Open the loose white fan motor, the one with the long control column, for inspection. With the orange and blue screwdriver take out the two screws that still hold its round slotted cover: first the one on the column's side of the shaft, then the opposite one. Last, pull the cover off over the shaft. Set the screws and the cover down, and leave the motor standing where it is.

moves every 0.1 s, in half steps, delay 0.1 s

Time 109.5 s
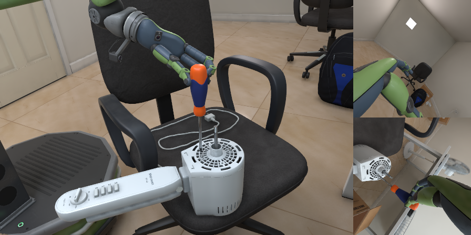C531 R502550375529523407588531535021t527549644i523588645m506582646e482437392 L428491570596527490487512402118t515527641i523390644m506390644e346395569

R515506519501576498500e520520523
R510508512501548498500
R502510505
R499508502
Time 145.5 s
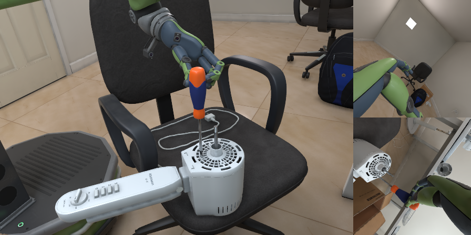C531 R502552378495519402596528500021t527549644i523588645m506583646e482447389 L428491570596527490487512402118t515527641i523390644m506390644e346395570

R495508502500496500500
R493510501500492500500
R491512500500486500500
R489512499502480501500
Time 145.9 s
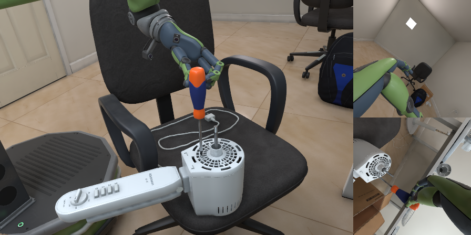C531 R502553378496518402596527502021t526549645i523587645m506583646e483448390 L427491570596527490487512402118t515527641i523390644m506390644e346395570

R486514497501470503500e494506490
R483516494503462504500
R478516487501448503500
R476514481502434505500e485492481
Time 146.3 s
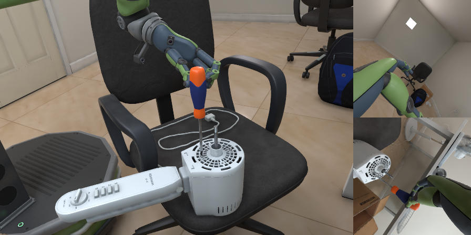C531 R502553378510517402595526515021t524549645i522587645m505583646e482449389 L427491570596527490487512402118t515527641i523390644m506390644e346395570

R476514477502424505500
R477512473501420507500
R480514472501418507500
R485512471499416506500e483494480
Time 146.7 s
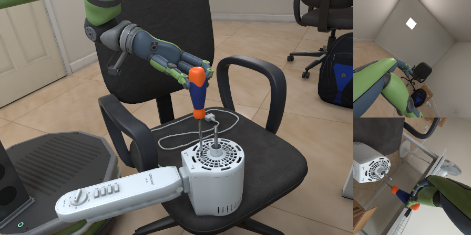C531 R501553375545517412584525548021t524549645i522587645m505583647e480447386 L427492570596527490487512402118t515527641i523390644m506390644e346395570

R488512470499416506500e483498480
R491512469498416508500e486502484
R493512470498416508500e490506488
R495514469496416507500e492516489
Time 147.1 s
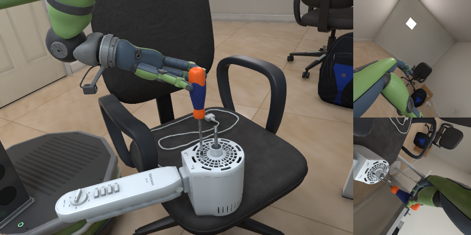C531 R502553372578516440556525579021t524549644i522587645m505583647e477446383 L427491570596527490487512402118t515527641i523390644m506390644e346395570

R500514469496416507500e494520490
R504514469496416507500
R508514470496416505500
R510514474496416505500
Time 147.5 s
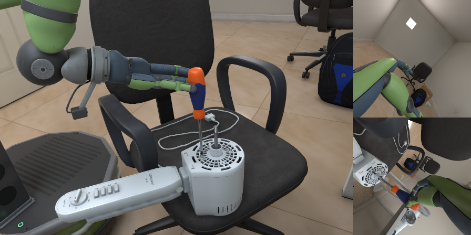C531 R503553370595516474521526594021t524549644i521587645m504583647e475448381 L427491570596527490487512402118t515527641i523390644m506390644e346395569

R515514478496416505500e487538485
R516514481494420504500e487540485
R511514486494440504500
R504514491
